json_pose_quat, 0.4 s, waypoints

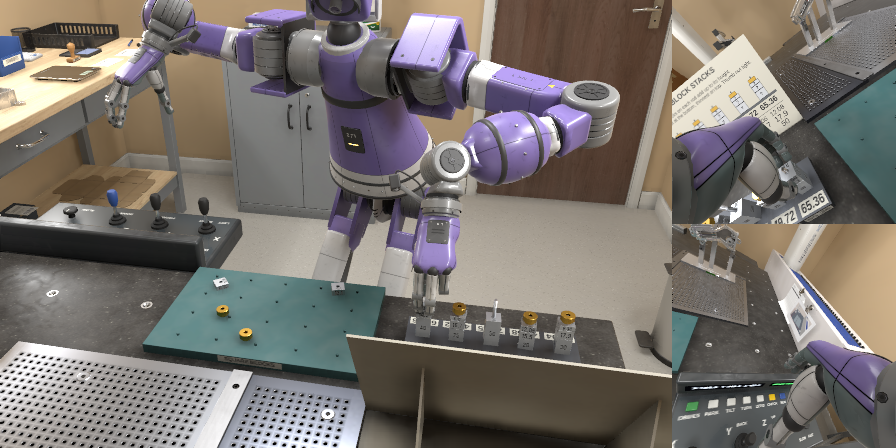R 350 -332 272, 0 0 -100, 95 -30 0, 96, tips 15 -12 123, 21 106 124, 4 106 125, -13 107 122. L 440 350 95, -1 1 -100, -95 -32 0, 29, tips 15 -24 125, 23 -68 126, 6 -68 126, -11 -43 56. Camera 1225 640 695, -76 -44 -48, -50 87 -1
{"right": {"position": [0.350, -0.332, 0.272], "rotation": [0.001, 0.805, 0.593, 0.002], "gripper": 0.096, "thumb": [0.015, -0.012, 0.123], "index": [0.021, 0.106, 0.124], "middle": [0.004, 0.106, 0.125], "ring": [-0.013, 0.107, 0.122]}, "left": {"position": [0.440, 0.350, 0.095], "rotation": [0.001, -0.813, 0.583, 0.004], "gripper": 0.029, "thumb": [0.015, -0.024, 0.125], "index": [0.023, -0.068, 0.126], "middle": [0.006, -0.068, 0.126], "ring": [-0.011, -0.043, 0.056]}}

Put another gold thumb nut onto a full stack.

{"left": {"position": [0.454, 0.327, 0.115], "rotation": [-0.001, -0.808, 0.589, 0.001], "gripper": 0.028, "thumb": [0.015, -0.025, 0.125], "index": [0.023, -0.067, 0.126], "middle": [0.007, -0.068, 0.126], "ring": [-0.010, -0.040, 0.065]}}
